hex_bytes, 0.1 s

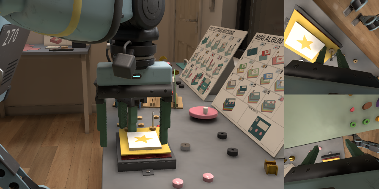R -13 203 460, 0 100 -1, -99 0 -12, 87. L -37 298 744, 1 100 0, -57 0 82, 34. Base. Camera 348, 0 27 96, 100 0 0

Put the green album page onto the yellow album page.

8008008008008008003607E98097237FD80281DB1F800800800
